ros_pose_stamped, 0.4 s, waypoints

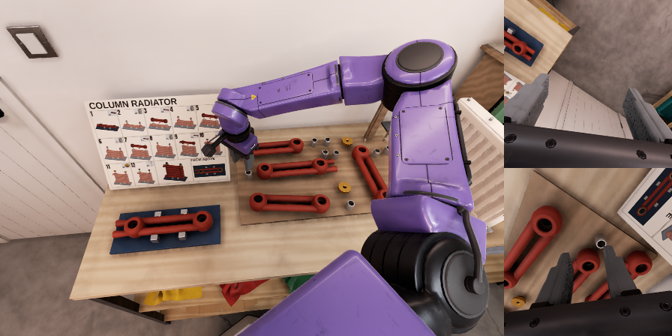R 501 -260 162, 3 -11 -99, 96 29 0, 40. L 468 372 460, 0 0 -100, 0 100 0, 94. Base. Head -33 52. Camera 113 -41 695, 52 -34 -78, -54 -84 0
right_pose: {position: {x: 0.5013, y: -0.2602, z: 0.1623}, orientation: {x: 0.593, y: 0.803, z: -0.036, w: 0.045}}
right_gripper: {position: 0.0399}
left_pose: {position: {x: 0.4685, y: 0.3720, z: 0.4605}, orientation: {x: 0.000, y: 1.000, z: 0.000, w: 0.000}}
left_gripper: {position: 0.0940}
base: {forward: 0.0000, left: 0.0000, turn_left: 0.000}
head: {pan: -0.574, tilt: 0.902}

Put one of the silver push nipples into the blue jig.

right_pose: {position: {x: 0.5380, y: -0.3016, z: 0.0739}, orientation: {x: 0.685, y: 0.725, z: -0.048, w: 0.051}}
left_pose: {position: {x: 0.4689, y: 0.3720, z: 0.4604}, orientation: {x: 0.000, y: 1.000, z: 0.000, w: 0.000}}
base: {forward: 0.0001, left: 0.0000, turn_left: 0.000}
head: {pan: -0.572, tilt: 0.901}
